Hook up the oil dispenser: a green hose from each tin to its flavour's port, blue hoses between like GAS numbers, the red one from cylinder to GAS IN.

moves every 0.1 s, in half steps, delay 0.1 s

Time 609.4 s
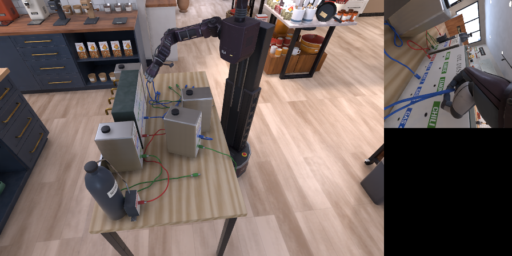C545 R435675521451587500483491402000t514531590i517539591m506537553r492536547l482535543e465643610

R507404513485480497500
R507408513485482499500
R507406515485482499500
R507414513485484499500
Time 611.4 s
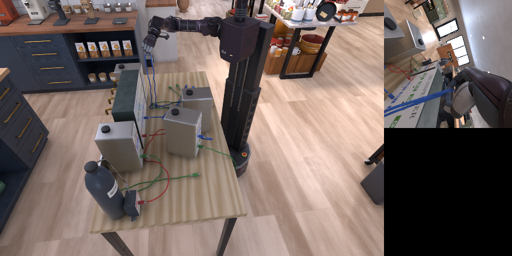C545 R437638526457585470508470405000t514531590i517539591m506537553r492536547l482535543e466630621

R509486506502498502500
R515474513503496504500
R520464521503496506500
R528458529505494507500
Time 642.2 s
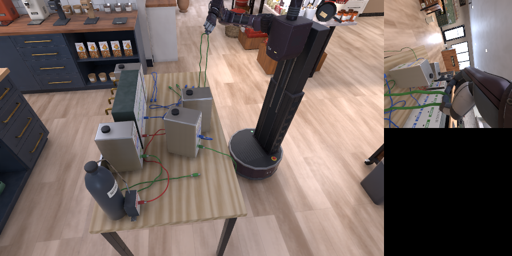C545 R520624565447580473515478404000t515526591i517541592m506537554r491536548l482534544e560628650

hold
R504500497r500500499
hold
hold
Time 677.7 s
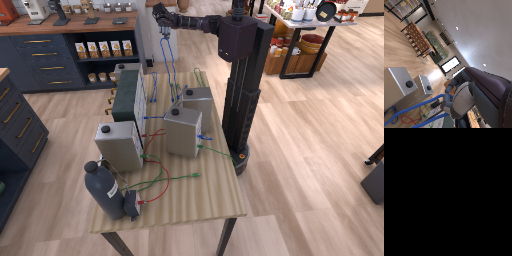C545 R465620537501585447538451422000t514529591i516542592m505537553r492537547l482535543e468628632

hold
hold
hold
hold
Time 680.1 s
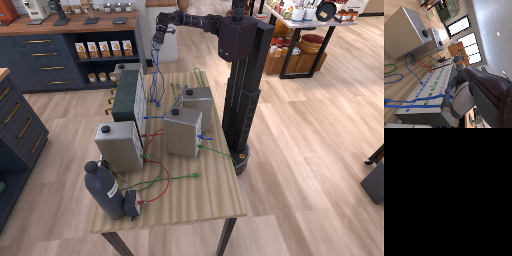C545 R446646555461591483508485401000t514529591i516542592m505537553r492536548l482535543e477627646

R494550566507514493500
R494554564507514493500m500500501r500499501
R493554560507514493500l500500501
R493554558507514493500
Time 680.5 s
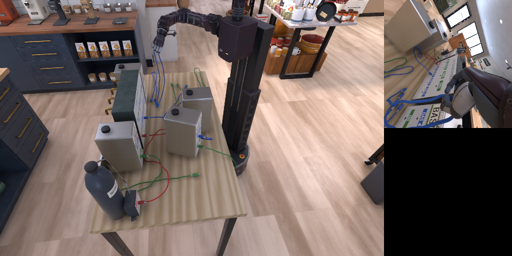C545 R444657569465593491498489401000t514528591i517542592m505537556r492535550l482534545e486626656

R493558558507514493500
R493560558507514493500
R493558558507514493500
R492558556505514493500
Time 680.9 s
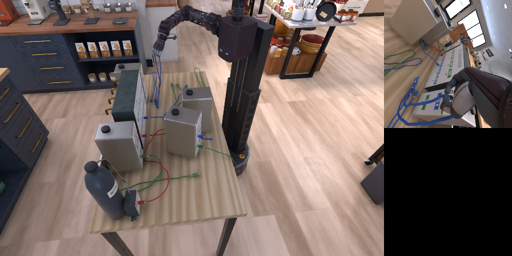C545 R443669582469595498488494401000t514528591i517542592m505537557r492534551l482534546e492623662

R494562556505512493500
R494562556505510493500
R494562554505508495500
R494564554505508495500
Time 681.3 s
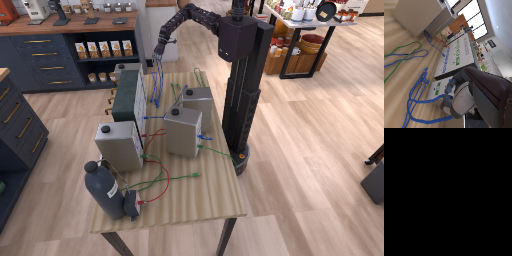C545 R441681594474597503479498402000t514528591i517542592m505537557r492534551l482534546e496621664

R494562554505506495500
R494562554505504495500
R494564552505504495500
R493564550507504495500
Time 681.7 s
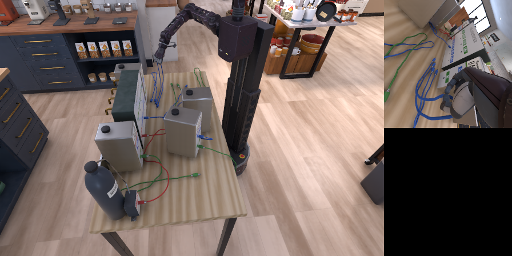C545 R440694606478597507475502403000t514528591i517542592m505537557r492534551l482534546e497621665

R493564550507506493500
R495566550507506493500
R495564550507504495500
R495564550507504495500
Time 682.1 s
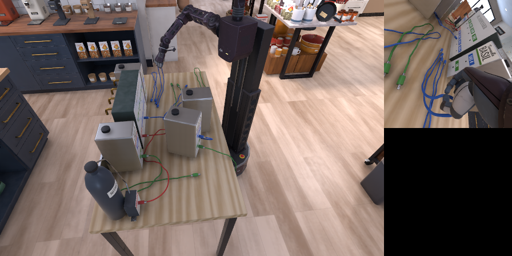C545 R439708617483598512472507404000t514528591i517542592m505537557r492534551l482534546e495624664

R495560546505504495500
R494558542505504495500
R495554540505504495500
R497550535505504495500
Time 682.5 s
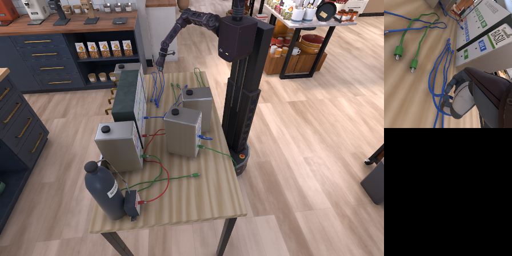C545 R438721627488598516469511405000t514528591i517542592m505537557r492534551l482534546e493630661

R498548533505502495500
R496544531505502495500
R497538527506502497500e484528483
R498534523506502497500
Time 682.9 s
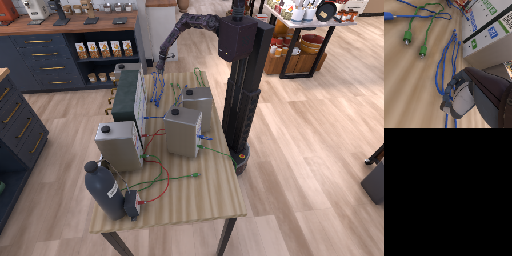C545 R437731634492598519468515406000t514528591i517542592m505537557r492534551l482534546e490636658

R499524515
R500516510i500497498
R501506504502502500500
hold
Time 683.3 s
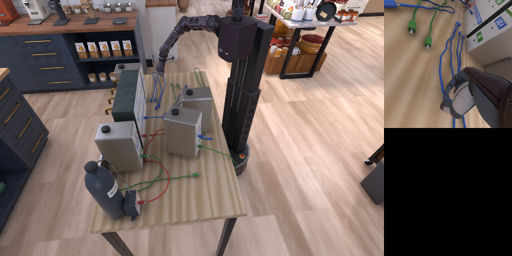C545 R436737638494598521468518407000t514529591i517541591m505537557r492534551l482534546e489640656

Rt500503499i500498499
Rt500504499
Ri501497498r500501500l500500499
Rt501505498i501498498m500500499r500501499
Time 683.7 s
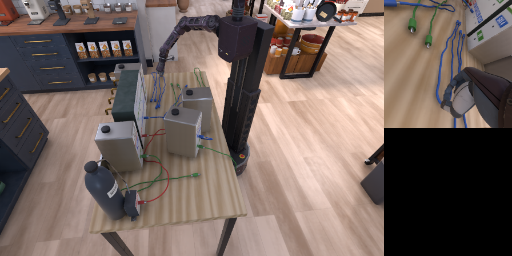C545 R436737638494598521467518407000t514531590i516540591m505537557r492534551l482534546e488640656

Rm500500498r500501498l500501498
R500498498t501505498i500497498
Rt501502499i499499499
Rm500500501l501500501
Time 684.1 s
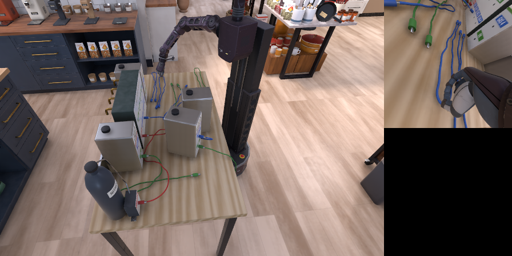C545 R436737639494598521467518407000t514532590i518540590m505537555r492535549l482535544e488640656

Rr500500501l501499501
Rt500499501i499501501m500500502l500500501
Rt499488506i498515507m500499503r500498502l500500501
Rt498475509i497530509m500500503r500498503l500500503
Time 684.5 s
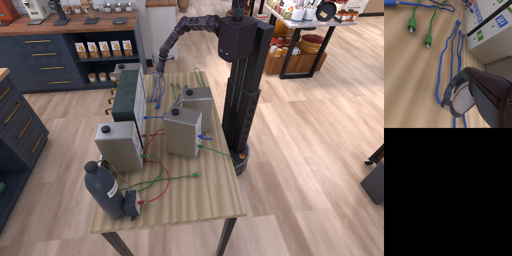C545 R436737639494598521467518407000t515532590i516541591m506537556r492535549l482534545e488640656

Rt498472507i497533507r500499503
Rm500500504
Rr500500502l500500501
R502492498l500500501
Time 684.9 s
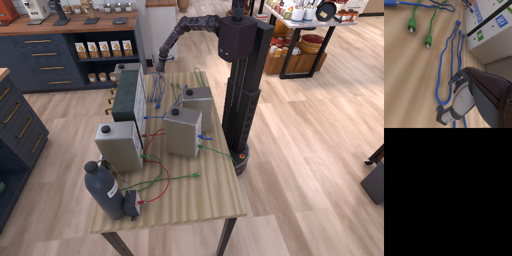C545 R436737639494598521467518407038t513505599i513574600m506537559r492534553l482534548e488640656

R502480498r500500502
R502464498m500500501r500500502l500499502
R503450493498498500500
R504440491
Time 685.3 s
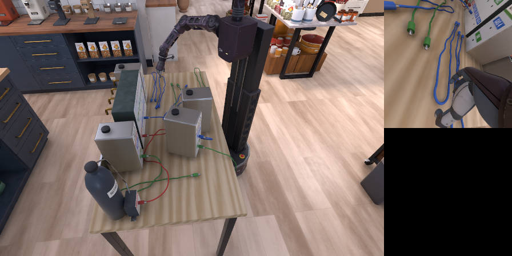C545 R436733638494598521467518407042t513502599i513577600m506537562r492534555l482534549e489638657

R506438487500496500500
R506440480
R507442474500496498500
R506444468
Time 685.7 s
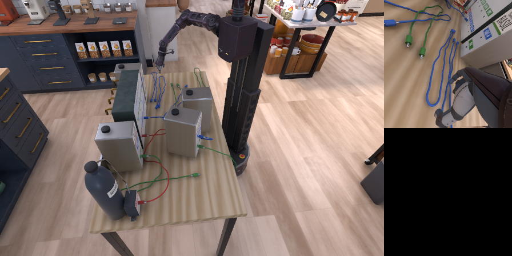C545 R437721636493598521469518407042t513502599i513577600m506537563r492534555l482533550e492630661

R508446468
R508450470498498500500
R508460476
R505476483500498500500
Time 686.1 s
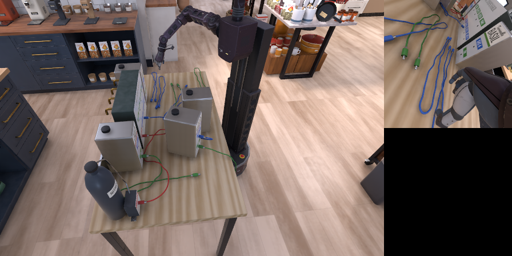C545 R438711631494598520470518406042t513502599i513577600m506537563r492534555l482533550e496625664

R502490491
hold
hold
hold
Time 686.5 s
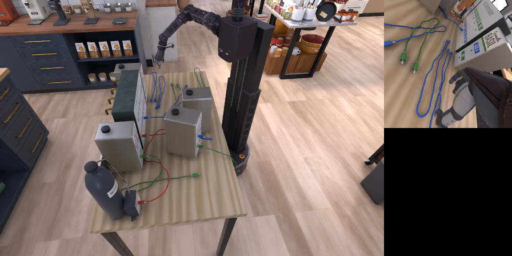C545 R439707629493598520471518406042t513502599i513577600m506537563r492534555l482533550e496624665

B499500500
B491502504
B477504510
B463505514
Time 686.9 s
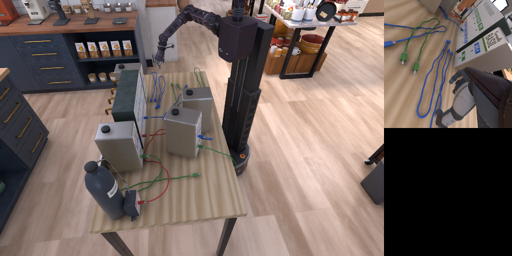C545 R439708628494598520472518406042t513502599i513577600m506537563r492534555l482533550e497624665

B457506516
B462506515
R500500498 B474504511
B490501504
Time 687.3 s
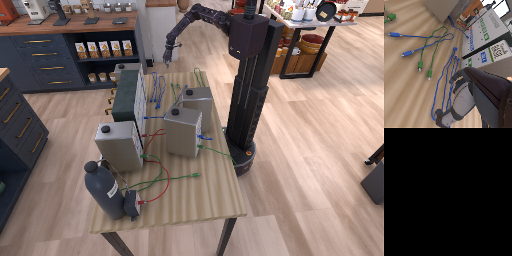C545 R455707630492598520476517404042t513502599i513577600m506537563r492534555l482533550e509624668

hold
hold
hold
hold
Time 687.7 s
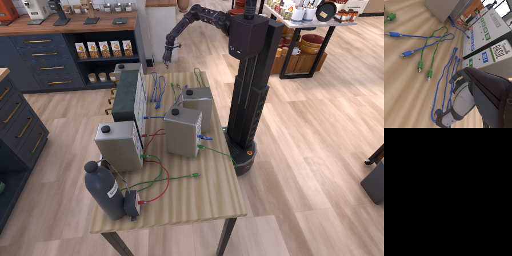C545 R453708629493598520476518404042t513502599i513577600m506537563r492534555l482533550e510624668

hold
hold
hold
hold
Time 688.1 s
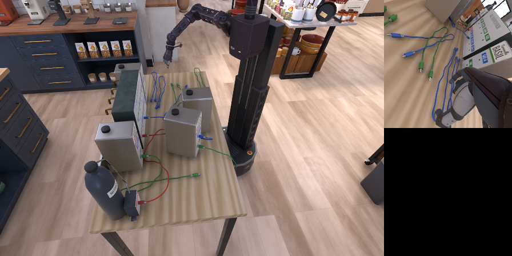C545 R454707629492598520476517404042t513502599i513577600m506537563r492534555l482533550e510624668

hold
hold
R504498489t500505496i500492492
R504498479t501512492i501488492
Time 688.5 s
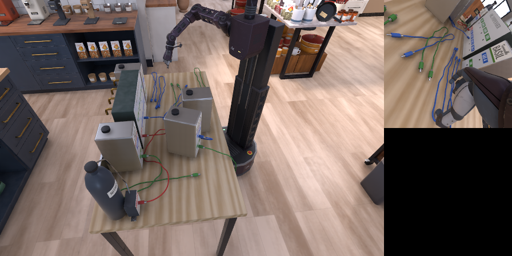C545 R454707629492598520476518404042t513502599i513576599m506537563r492534555l482533550e510624668

R507500464498502500500i501489493
R509500449t501509495i501491498
R512500435498504498500t501510498
R516500422496504499500t500504499i500495500
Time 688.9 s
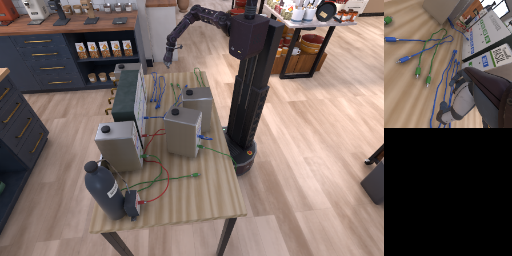C545 R456708621492598519475517405023t514514591i514563592m506537563r492534555l482533550e509625667

R518500405496504499500i500495500
R520500392496504499500t500499500
R519500384496506499500t500501500
R520500380494506499500t501503500
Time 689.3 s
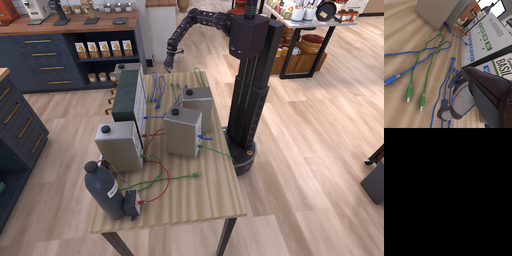C545 R459708602494598517472514405016t514518590i514557592m506537563r492534555l482533550e504629663

R520504380494506499500t500501500i500499500
R520508382494506499500t500503499i500496498m500500498r500500499l500500499
R518512382494506499500t500501500i500499500m499500500r499500500l501500500
R518518381494506499500t500502500i500501500e463548426
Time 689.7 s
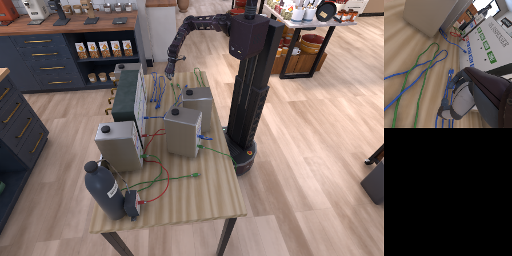C545 R462709578495599513468511406013t514521590i515555591m506537562r492534555l482533550e497638653

R517524385494506499500m500500501r500500501e469548422
R515528385492504500500e474550415
R513534388492504500500e481552414
R511538388493504497500
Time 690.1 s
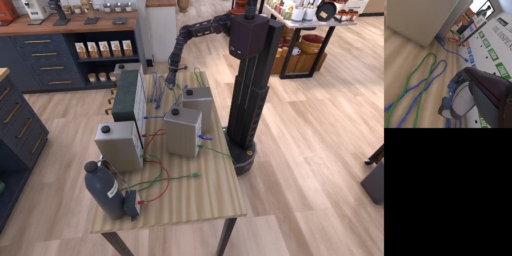C545 R465714554497600508465507406012t514522590i514557592m505537562r492533556l482533550e490649637

R510540392493504497500
R511540396494504499500
R509536407494504499500
R509530419494504499500
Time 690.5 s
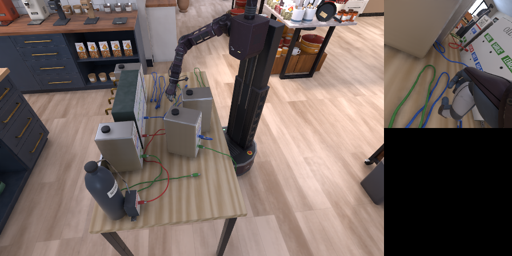C545 R467723532499600504463504407012t514522590i514557592m505537562r492533556l483533550e488659617

R508524435494504499500
R506520448
R503514463496502501500
R503508475
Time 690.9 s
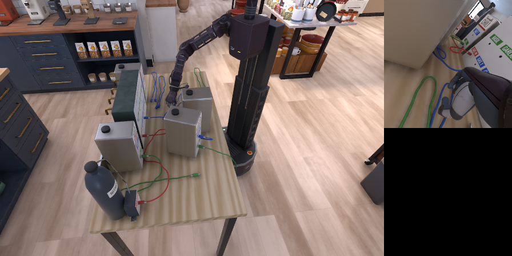C545 R468728519500600501461501408012t514522590i514557592m505537562r492533556l483533550e490664604

R504504489
R503502495
R502500500
hold
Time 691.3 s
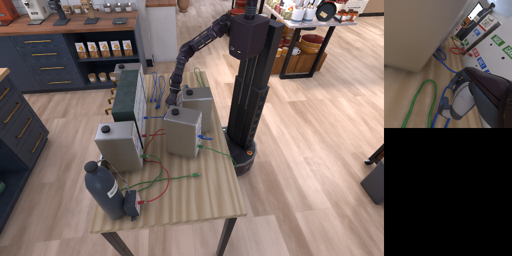C545 R468729517500600500460500408012t514522590i514557592m505537562r492533556l483533550e491665601

hold
hold
hold
R502500502
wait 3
R504504491
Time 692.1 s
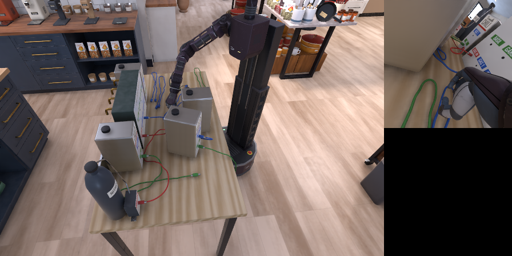C545 R468729517500600500460500408012t514522590i514557592m505537562r492533556l483533550e491665601

R507512482500502500500
R509522472500504502500
R511528463500504502500
R511532459500504500500
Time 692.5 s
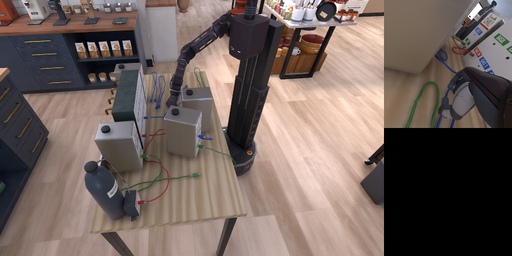C545 R469732513500600500459500409012t514522590i514557592m505537562r492533556l483533550e493667597

R511532461500504500500
R509532472
R507530482
R505528493
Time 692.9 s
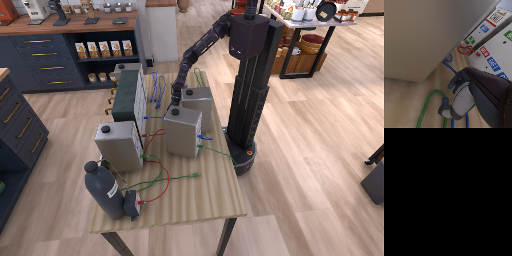C545 R470739506500600500457500410012t514522590i514557592m505537562r492533556l483533550e497670588

R504524497
R502520500
R502514500
hold
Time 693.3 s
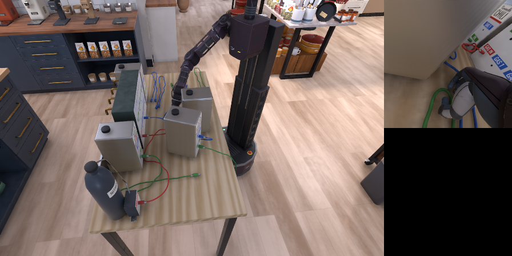C545 R470743506500600500457500410012t514522590i514556591m505537562r492533556l483533550e500671585

hold
hold
Rt500505500i500496501
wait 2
Ri501496500
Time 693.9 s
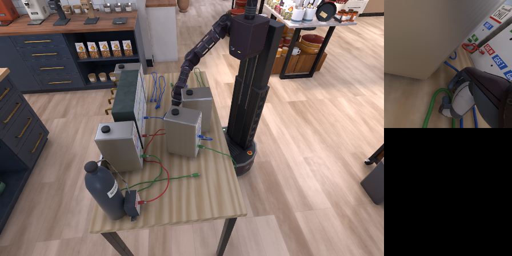C545 R470744506500600499457499410008t514525590i515554591m505537562r492533556l483533550e500672584

R502504502i500496500
Rt500496501i500496501
Ri500496501
Ri500496501
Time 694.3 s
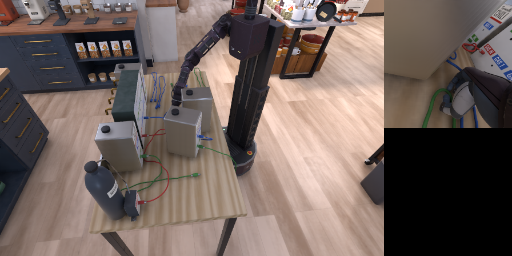C545 R470744506500600500457499410004t514527590i515550591m505537562r492533556l483533550e500672584

Rt500498500i500496500
Ri500496500
Ri500496500
Ri500496500
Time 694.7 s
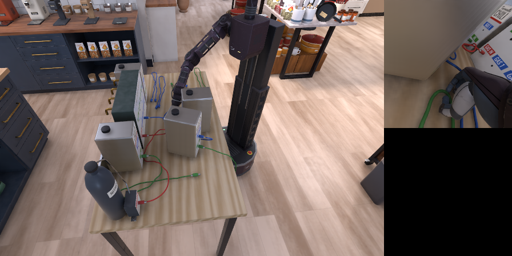C545 R470744505500600500457500410005t514524590i516546591m505537562r492533556l483533550e500672584

Ri500496500
hold
Ri500496500
Rt501500500i500500501
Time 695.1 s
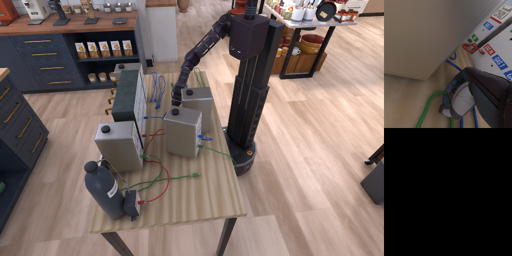C545 R470744505500600500457500410003t514524590i516542591m505537562r492533556l483533550e500672584

Rt501504499i501498499m500500499r500500498l500500499
Rt501506498i501496497m500500497l500500498
R502500502r500500497
R502492502t500505499m500500497l500500498
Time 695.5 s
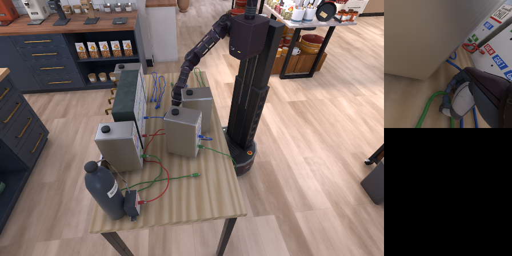C545 R470744506500600500457500410000t514526590i517541590m505537561r492533555l482533549e500672584

R502484502i500495497m500500497r500500498l501500498
R502478500t501505498r500500498
R504474499i500494497m500500497r500500498l500500498e487486509
R504470499r500500498l500500498
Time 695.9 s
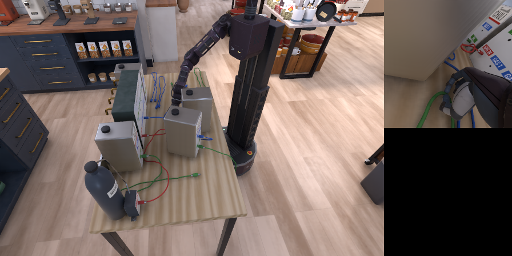C545 R470741506500600500457500410000t514527590i518541591m505537558r492533552l483533547e499671586

R502472500m500500497r500500498
Rt501506498r500500498l500500498
Ri501493496m500500498r500501498
Rm500501498
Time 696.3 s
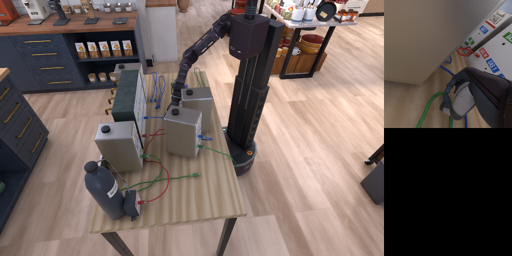C545 R470737506500600500457500410000t514527590i517541591m505537554r492533550l482533545e497669587

Rl500501499
Rr499501499
Rt501507497
R502492502500500502500l500501499
R503484504501500504500r500501499
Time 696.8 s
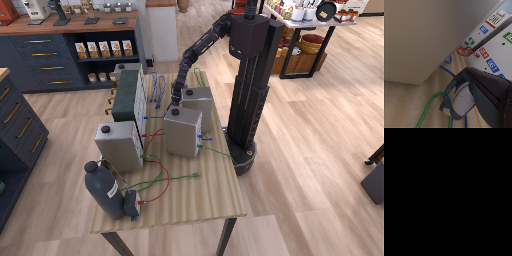C545 R470737506500600500457500410000t514526591i516541592m505538553r491535548l482534543e497669587

R503474507501498506500
R504464509503494507500r500501499
R503452514504492511500
R501446518505492515500
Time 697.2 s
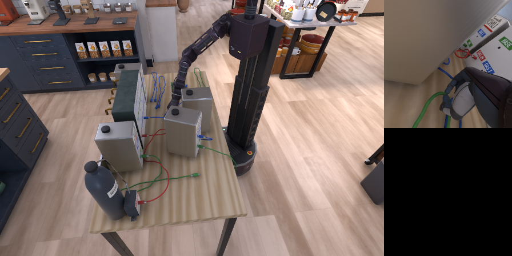C545 R470732507496600501458499409000t514526591i516541592m505538553r492535547l482535543e495668591

R503442524504490522500
R504438530506486523500
R504434534507484525500
R505428538507484527500
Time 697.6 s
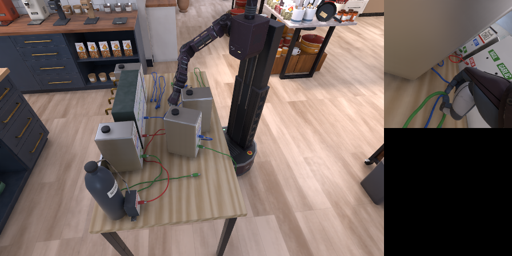C545 R470721512483598503465497406000t514526591i516541592m505538553r491536547l482535543e491664598

R504426542506482529500e477462549
R504426544506482529500e477458549
R503426546505486524500
R500428545503490518500
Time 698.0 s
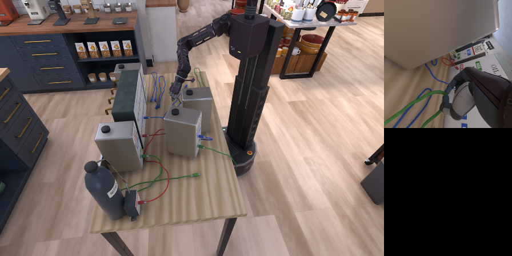C545 R470705520463593504478495403000t514526591i516541592m505538553r491536547l482535543e486657608

R498426545502490512500
R498426545502492508500
R499424547501492506500
R499424547499492506500
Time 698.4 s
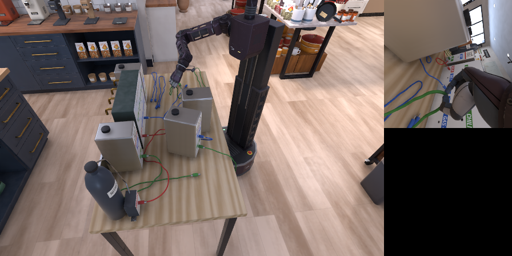C545 R469691530453589502485494401000t514526591i516541592m505538553r491536547l482535543e484649619

R499426547499492504500
R497426547499490504500
R496426545499490506500
R498426545499490506500
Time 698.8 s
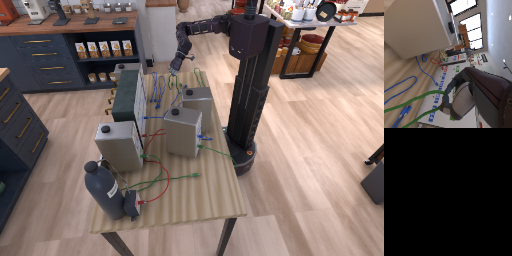C545 R468675540450587498491493401000t514526591i516541592m505538553r491536547l482535543e484639630

R498426545499490506500
R499426547499490506500
R498426545497490507500
R498426545497490505500
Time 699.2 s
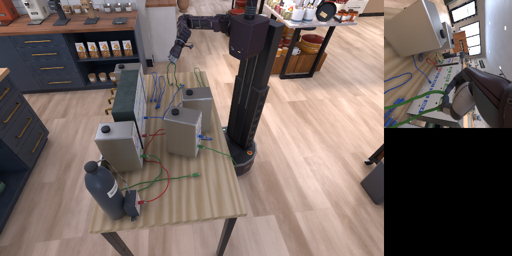C545 R467660549446584494499492400000t514526591i516541592m505538553r491536547l482535543e488631641

R498432543499492504500
R497436539499492504500
R496442533499492504500
R497446529499492504500
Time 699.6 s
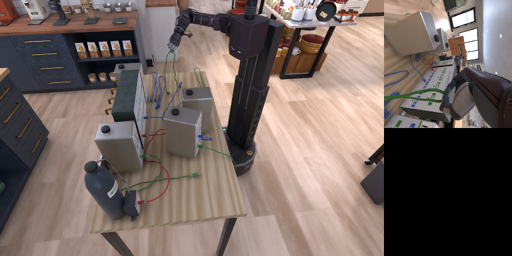C545 R466646558444582489506490401000t514526591i516541592m505538553r491536547l482535543e493625651

R497446525499494504500
R496446523501494504500
R496446521501494504500
R497446519499494504500
